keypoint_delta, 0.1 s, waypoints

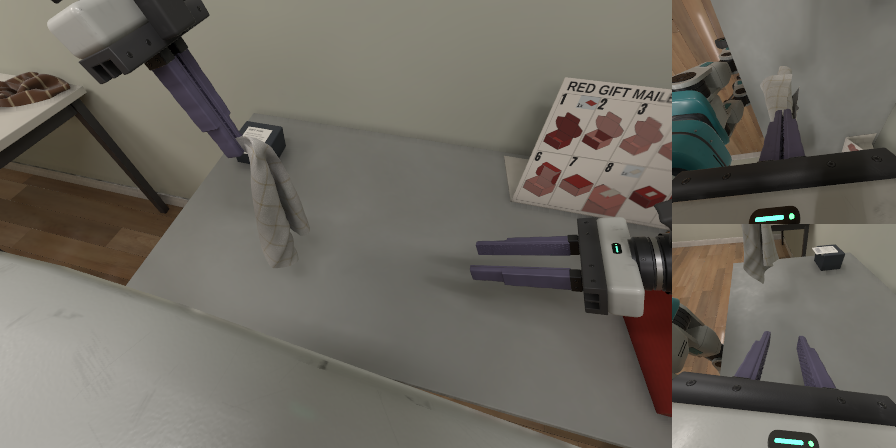R 238 392 203, -74 58 33, 48 13 87, 45. L -134 229 287, 33 94 -8, 25 0 97, 2. Base. Head 18 55. Camera 574, 0 82 57, 100 0 0

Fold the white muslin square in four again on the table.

R470521524486476490472469497 L525508495502499495505499504 B500500500
